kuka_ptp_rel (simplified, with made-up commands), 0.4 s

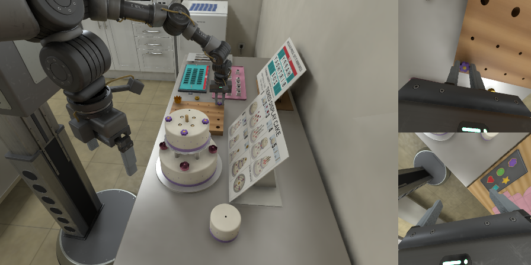R joints 130 42 -119 126 -73 23 -75, 431 -291 1213, 0 0 -100, 91 -42 0, 110. L joints 76 33 -125 44 -49 20 30, 592 474 853, 0 0 -100, -99 -12 0, 23. Torso joints 880. Base. Camera 670 -595 1579, -13 74 -66, 98 17 0

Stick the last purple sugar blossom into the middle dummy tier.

R: PTP_REL {A1 0.01, A2 0.05, A3 -0.01, A4 0.02, A5 -0.01, A6 -0.01, A7 -0.03}
L: PTP_REL {A1 6.23, A2 4.34, A3 2.16, A4 10.69, A5 -4.96, A6 -4.47, A7 1.97}
L: GRIP(20.9)
